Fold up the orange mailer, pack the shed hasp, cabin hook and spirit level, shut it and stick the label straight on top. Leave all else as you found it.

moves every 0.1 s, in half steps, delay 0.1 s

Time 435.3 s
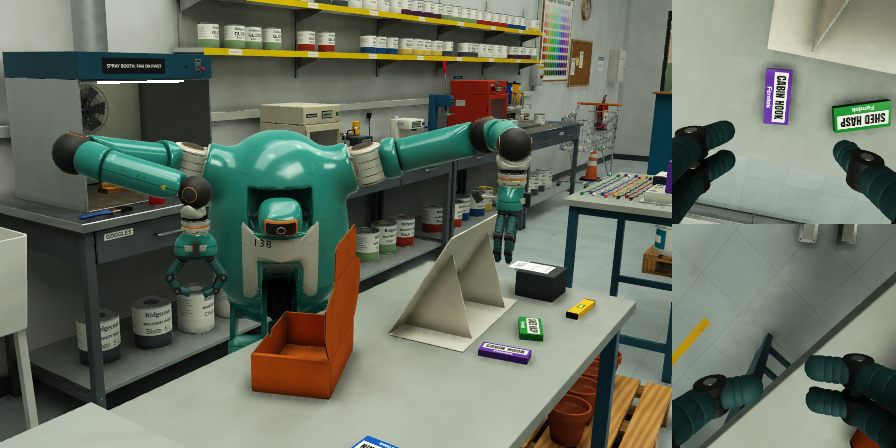C514 R424628610498600500597502523026t500478630i512521631m488521631e354551627 L595601611500600501540500591069t500544646i512458647m488457646e597544685

L500592500e504514496
L498596502e501512490
L500592502e501520488
L500586502
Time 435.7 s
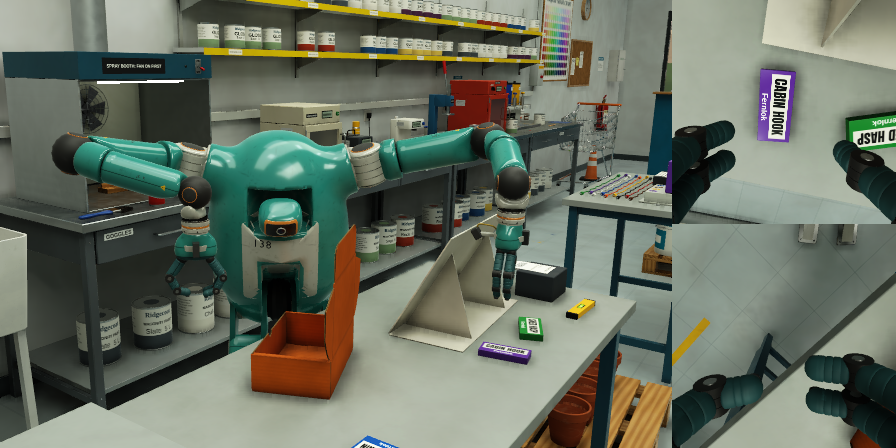C514 R424628610498600500597502523026t500478630i512521631m488521631e354551627 L596622611500600500541500591069t500544646i512458647m488457646e598548684

L500554502
L500516500
hold
hold
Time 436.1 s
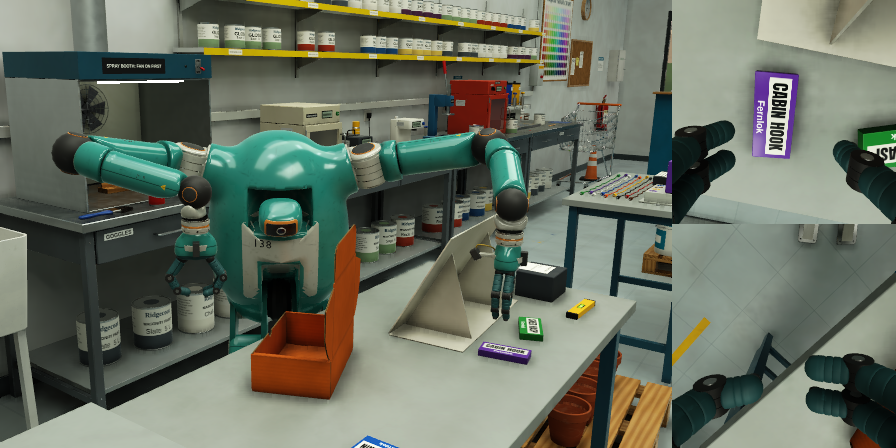C514 R424628610498600500597502523026t500478630i512521631m488521631e354551627 L596632611500600500540500591069t500544646i512458647m488457646e598551682

L501536492500504500500
L502572486
L502580486500504500500
L501566490
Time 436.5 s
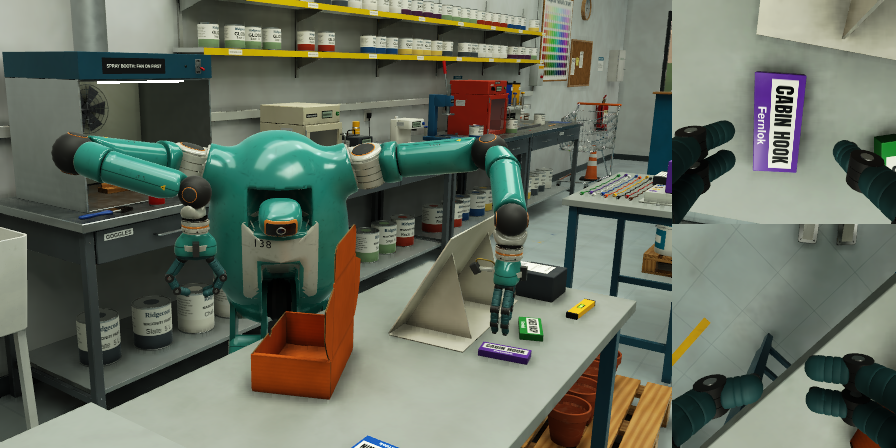C514 R424628610498600500597502523026t500478630i512521631m488521631e354551627 L596642609500600500542500591069t500544646i512458647m488457646e598554679

L500556496
L500546500
L500534500
L500524500e497504492
